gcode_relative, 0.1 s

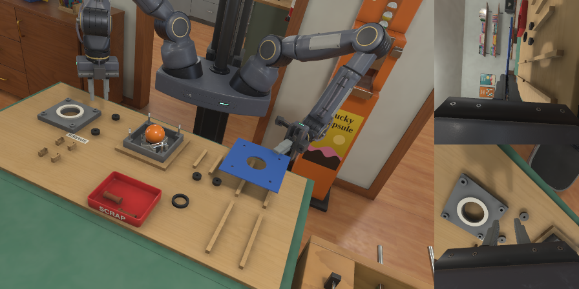R 450 -307 93, 0 1 -100, -54 84 0, 29. L 512 256 97, 85 -52 0, 0 0 -100, 4. Base. Camera 1283 115 634, -81 -3 -59, -17 97 18

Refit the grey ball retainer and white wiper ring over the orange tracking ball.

T1 G91 G1 X-1.5 Y-3.0 Z-10.0
T2 G91 G1 X0.0 Y0.0 Z0.0 A0.0 B0.0 C0.0 S0.0
